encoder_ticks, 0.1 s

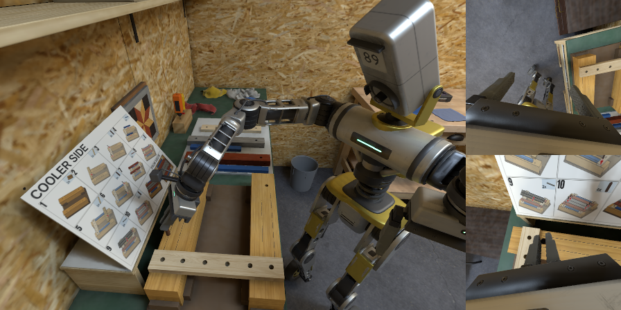R joints 97 20 -97 60 68 -70 61, 683 -169 212, 55 -15 -82, -27 -96 0, 11. L joints 136 52 -104 97 -59 109 -106, 387 263 389, 0 1 -100, 46 -89 -1, 110. Torso joints 462. Base. Camera 729 268 737, -41 -69 -60, -85 52 -1
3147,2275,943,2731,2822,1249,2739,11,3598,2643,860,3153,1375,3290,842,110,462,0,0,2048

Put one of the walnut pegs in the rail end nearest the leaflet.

3127,2166,964,2558,2836,1282,2650,0,3599,2642,861,3154,1376,3290,843,110,462,0,0,2048
